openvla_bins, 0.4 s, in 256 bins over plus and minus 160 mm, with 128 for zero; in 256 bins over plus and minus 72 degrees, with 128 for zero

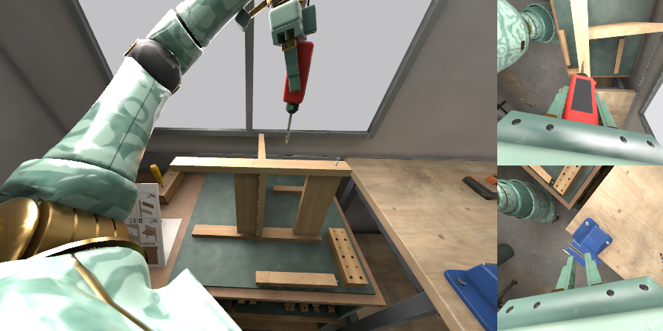R 559 104 225, -6 82 57, 62 -42 66, 18. L 102 -176 354, 25 86 45, 36 -51 78, 42. Base. Head 38 39. Camera 646, 0 -77 -63

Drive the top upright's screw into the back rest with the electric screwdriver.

128 128 128 128 128 128 43 198 123 123 128 112 116 74 128 128 128 128 128
